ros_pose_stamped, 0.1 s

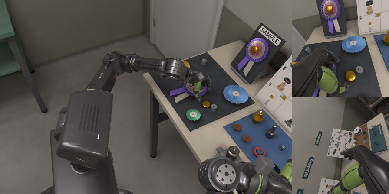R 511 -245 420, 95 31 -5, 28 -91 -31, 96, tips 15 -12 123, 21 106 124, 4 106 125, -13 107 122, -28 104 102. L 536 284 61, 22 -31 -93, -84 -54 -2, 29, tips 15 -16 124, 15 -77 125, 6 -43 75, -10 -40 66, -21 -39 59. Base. Camera 100 -394 965, 17 62 -77, 96 -27 -1
right_pose: {position: {x: 0.5107, y: -0.2447, z: 0.4202}, orientation: {x: -0.726, y: 0.000, z: -0.653, w: 0.214}}
right_gripper: {position: 0.0960}
right_thumb: {thumb_x: 0.0149, thumb_y: -0.0120, thumb_z: 0.1231}
right_index: {index_x: 0.0211, index_y: 0.1056, index_z: 0.1242}
right_middle: {middle_x: 0.0039, middle_y: 0.1063, middle_z: 0.1253}
right_ring: {ring_x: -0.0126, ring_y: 0.1067, ring_z: 0.1216}
right_little: {little_x: -0.0282, little_y: 0.1043, little_z: 0.1022}
left_pose: {position: {x: 0.5361, y: 0.2845, z: 0.0615}, orientation: {x: 0.860, y: -0.473, z: 0.173, w: 0.084}}
left_gripper: {position: 0.0290}
left_thumb: {thumb_x: 0.0151, thumb_y: -0.0163, thumb_z: 0.1240}
left_index: {index_x: 0.0155, index_y: -0.0773, index_z: 0.1249}
left_middle: {middle_x: 0.0061, middle_y: -0.0434, middle_z: 0.0748}
left_ring: {ring_x: -0.0098, ring_y: -0.0403, ring_z: 0.0664}
left_little: {little_x: -0.0212, little_y: -0.0391, little_z: 0.0594}
base: {forward: 0.0000, left: 0.0000, turn_left: 0.000}

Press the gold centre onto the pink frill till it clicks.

right_pose: {position: {x: 0.5106, y: -0.2446, z: 0.4202}, orientation: {x: -0.726, y: 0.000, z: -0.653, w: 0.215}}
left_pose: {position: {x: 0.5362, y: 0.2852, z: 0.0615}, orientation: {x: 0.860, y: -0.473, z: 0.173, w: 0.085}}
left_gripper: {position: 0.0293}
left_thumb: {thumb_x: 0.0151, thumb_y: -0.0159, thumb_z: 0.1241}
left_index: {index_x: 0.0154, index_y: -0.0777, index_z: 0.1250}
left_middle: {middle_x: 0.0061, middle_y: -0.0434, middle_z: 0.0749}
left_ring: {ring_x: -0.0098, ring_y: -0.0403, ring_z: 0.0666}
left_little: {little_x: -0.0211, little_y: -0.0394, little_z: 0.0589}
base: {forward: -0.0002, left: -0.0001, turn_left: 0.000}
